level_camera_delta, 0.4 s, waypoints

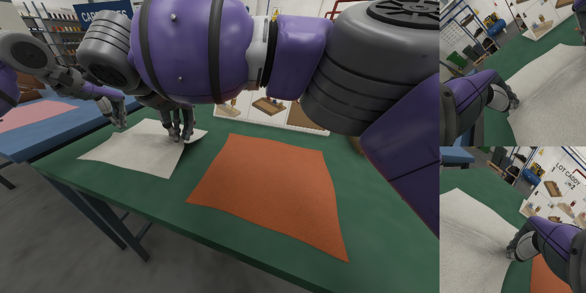R -112 215 335, 0 100 0, 38 0 93, 0, tips 15 37 125, 21 50 126, 4 52 126, -12 47 121. L -308 221 405, 0 100 -1, -38 0 -93, 0, tips 14 -45 124, 22 -50 126, 5 -47 125, -13 -47 121. Base. Camera 270, 0 60 80, 100 0 0

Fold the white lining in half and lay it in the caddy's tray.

R500500500t502522492i499487495m501494497r500500500 L501495500500500500500t501501500i499501499m499497500r500496500 B500500500
